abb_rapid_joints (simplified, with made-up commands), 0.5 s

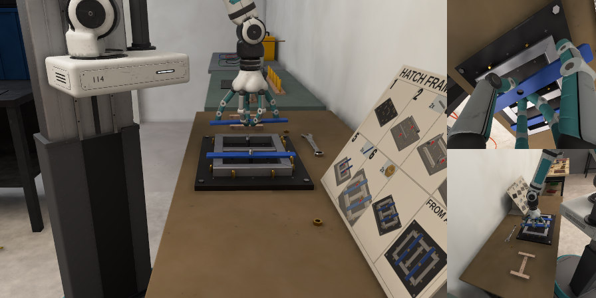R joints -60 26 128 0 26 93, 259 353 957, 0 0 -100, 84 -55 0, 22, tips 0 -21 146, 89 -29 145, 8 15 145, -9 15 145, -89 -29 145. Torso joints 791. Base. Camera 1029 -380 1255, -72 60 -34, 64 77 -1
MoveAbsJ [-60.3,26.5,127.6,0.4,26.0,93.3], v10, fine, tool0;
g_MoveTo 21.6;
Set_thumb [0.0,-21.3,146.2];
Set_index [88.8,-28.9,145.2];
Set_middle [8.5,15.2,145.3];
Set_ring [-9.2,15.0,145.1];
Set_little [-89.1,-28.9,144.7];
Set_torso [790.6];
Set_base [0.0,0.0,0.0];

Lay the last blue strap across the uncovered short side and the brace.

MoveAbsJ [-56.9,29.1,128.3,0.5,22.7,96.5], v80, fine, tool0;
g_MoveTo 6.8;
Set_thumb [0.0,11.1,122.1];
Set_index [88.8,-29.0,145.1];
Set_middle [11.6,-11.9,132.3];
Set_ring [-12.3,-10.0,133.1];
Set_little [-89.2,-28.8,144.6];
